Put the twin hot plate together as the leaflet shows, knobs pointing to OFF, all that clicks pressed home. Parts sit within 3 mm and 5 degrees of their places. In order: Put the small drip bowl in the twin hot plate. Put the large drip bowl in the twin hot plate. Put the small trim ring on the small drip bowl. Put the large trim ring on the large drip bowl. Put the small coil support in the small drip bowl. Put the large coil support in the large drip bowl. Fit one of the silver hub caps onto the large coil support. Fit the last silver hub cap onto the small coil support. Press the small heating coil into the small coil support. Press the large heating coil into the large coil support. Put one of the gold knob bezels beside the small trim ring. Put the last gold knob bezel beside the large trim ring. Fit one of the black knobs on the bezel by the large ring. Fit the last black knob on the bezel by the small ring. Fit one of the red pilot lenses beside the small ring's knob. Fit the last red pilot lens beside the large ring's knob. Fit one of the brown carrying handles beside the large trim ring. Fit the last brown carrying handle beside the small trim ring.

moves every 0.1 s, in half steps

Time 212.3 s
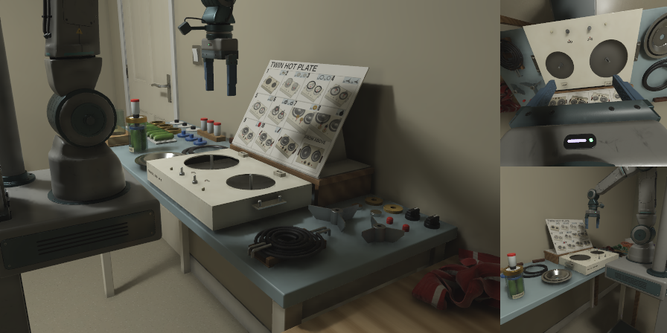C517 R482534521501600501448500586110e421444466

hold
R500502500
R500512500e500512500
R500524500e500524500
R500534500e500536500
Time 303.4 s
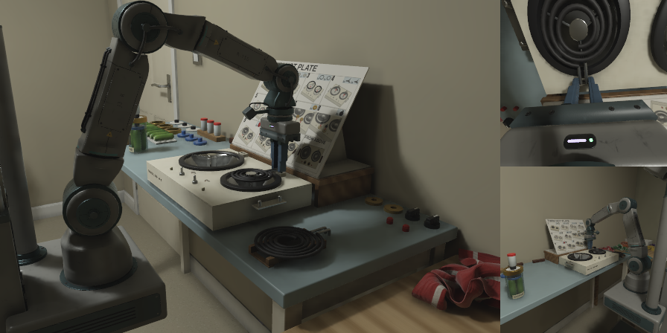C517 R520583513501600500446501584017e445497475

hold
R500502500500500500523
hold
hold
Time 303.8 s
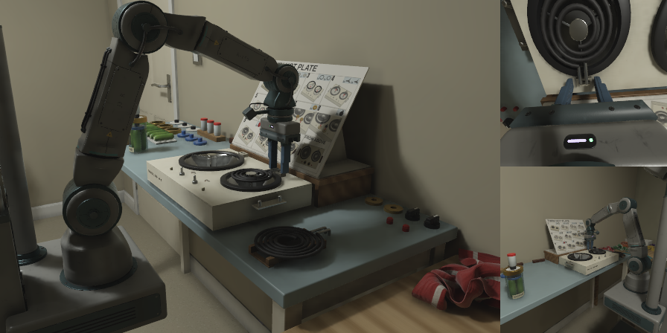C517 R520583513501600500446501584040e446497475

hold
R500496500
R501484498
R499474497
R490478493
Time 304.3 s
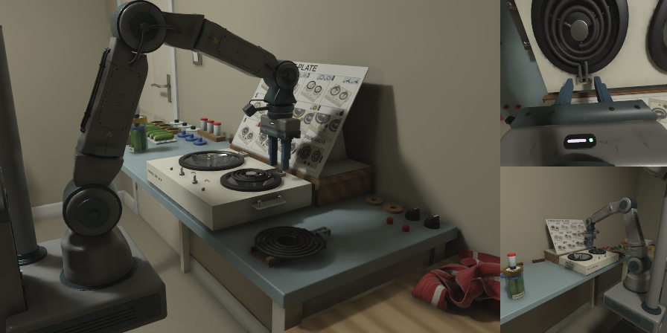C517 R519580513501600500446501584040e445496474

R478490487
R463496475
R451498467
R442498463
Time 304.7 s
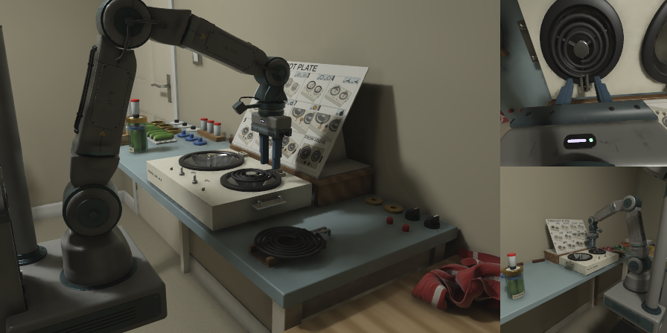C517 R512579508501600500446501584040e437494471

R442500463
R455508469
R471516481
R487522491
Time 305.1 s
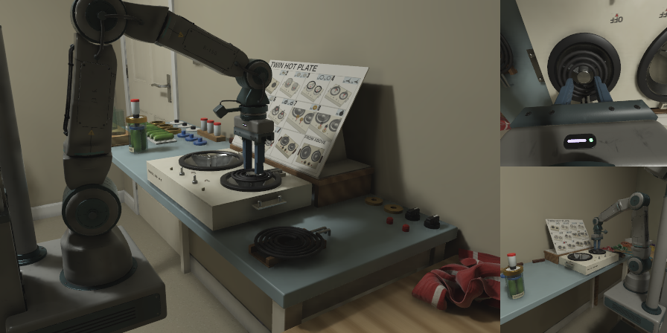C517 R503581502501600500446501584040e428492467

R495522497
R498522499
R498526499
hold
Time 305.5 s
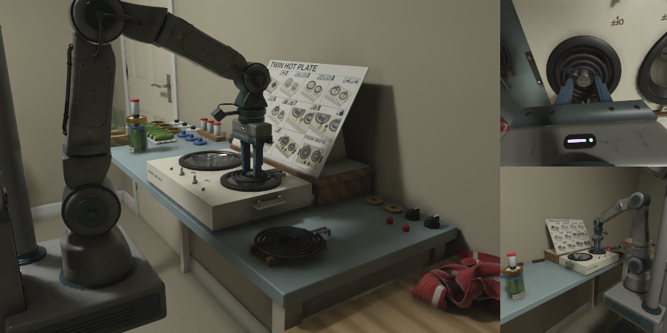C517 R502582502501600501446500584040e428492467

hold
R501512498499500502492
R501500498
R500492500
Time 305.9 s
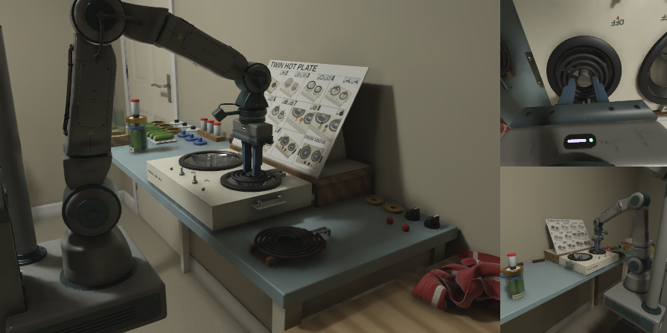C517 R502582502500600501446500584032e428492467

R501482498
R512476484
R530476466
R548482443
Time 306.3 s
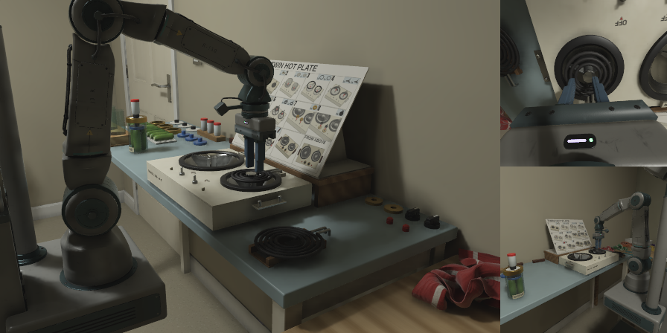C517 R505578498500600500446500584032e428492466

R559488429500498500500
R568494415500496500500
R575498412
R575502410500496500500
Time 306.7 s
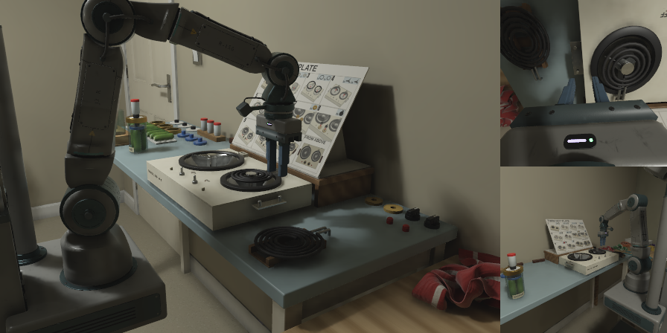C517 R519576481500600501445500583032e436493466

R573510411
R570524412498496499500
R566538421
R550554440500498500500
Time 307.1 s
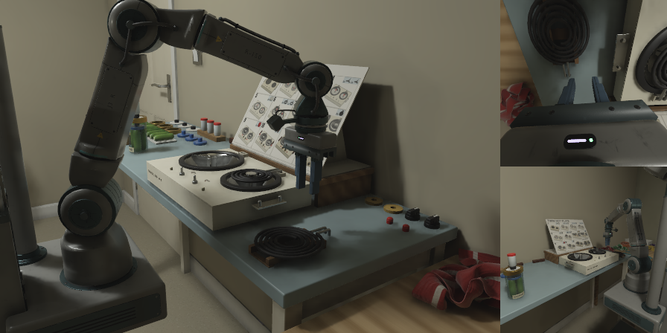C517 R533580462500600500442500582032e449497464

R533562460500498500500
R516554481
R505538494
R501520498
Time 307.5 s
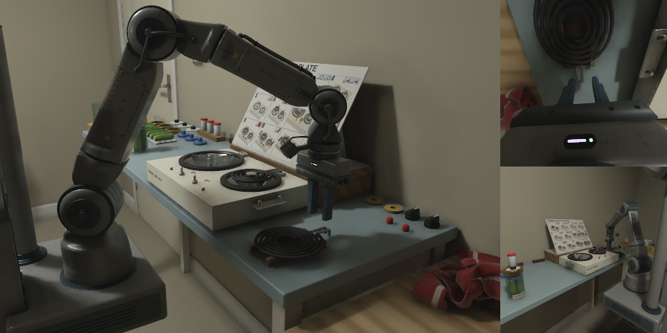C517 R538591457500600500442500581032e457500463

R500506500
hold
hold
hold
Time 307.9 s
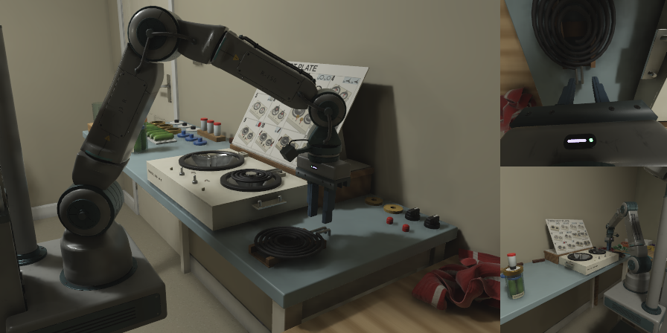C517 R538592457500600500442500581032e457500463

R502512492500504500500
R501524485500506500500
R500526487
R501520494500502500500
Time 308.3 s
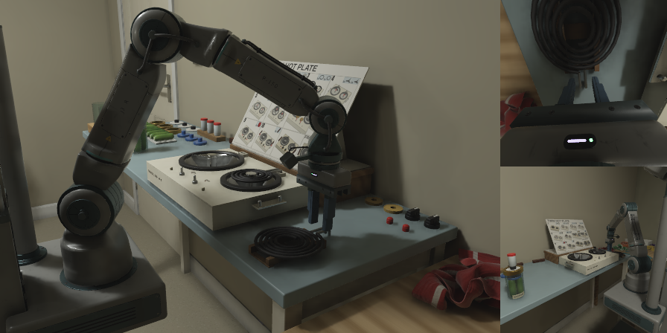C517 R538596455500600500444500583032e459501463

R501516498500502500500
R501512498
R500506500
hold
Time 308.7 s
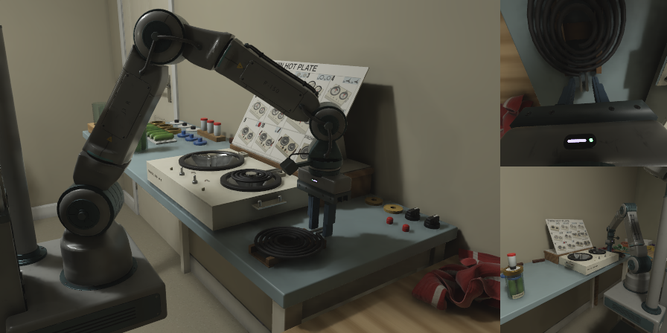C517 R538599454500600500444500583032e460502463

hold
hold
R500500500500500500468
hold
hold
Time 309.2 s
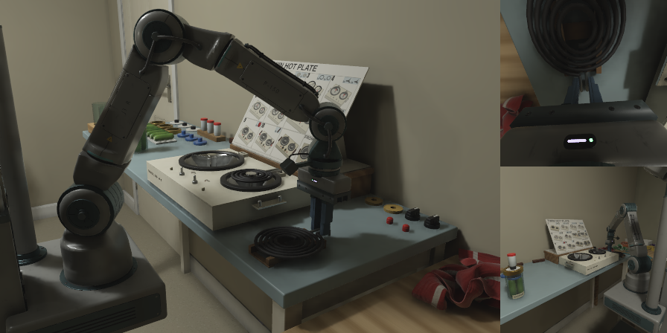C517 R538599454500600500444500583017e460502463

hold
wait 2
R500480500
R500456500
R496434505
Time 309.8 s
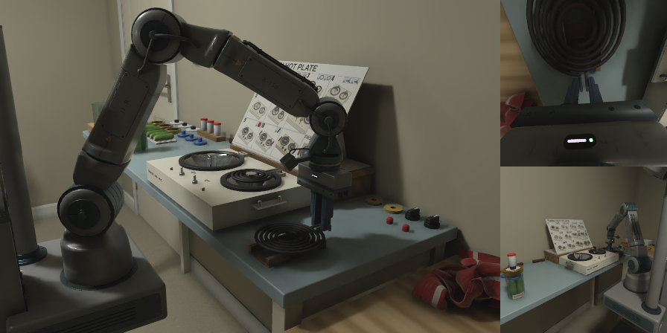C517 R538594454500600500444500583017e458501462

R492424516
R482418540
R469422567
R457442588
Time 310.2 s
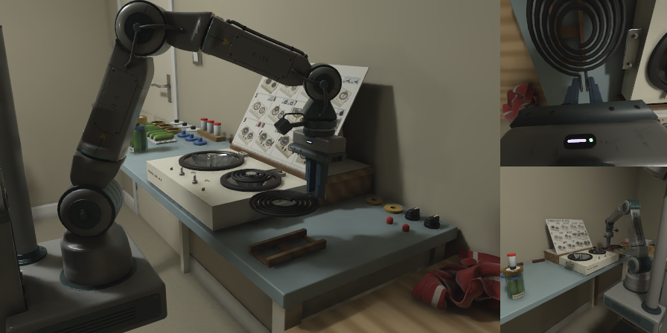C517 R535578463500600500445500583017e450497464

R451466601
R449484609
R448494610
R448498610
